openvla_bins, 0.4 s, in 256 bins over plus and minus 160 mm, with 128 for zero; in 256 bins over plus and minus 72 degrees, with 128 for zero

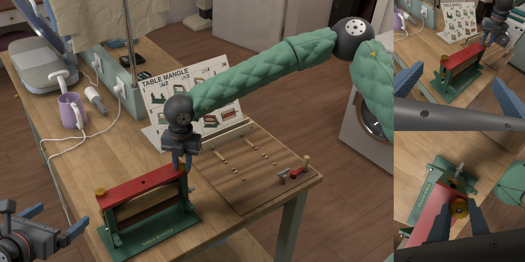R -44 108 1168, 1 78 62, 97 15 -21, 27. L -302 187 847, 31 -25 91, 94 19 -27, 110. Base. Camera 1032, -1 -79 -62

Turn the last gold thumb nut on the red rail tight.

129 128 128 128 131 131 0 128 128 128 128 128 128 255 128 128 128
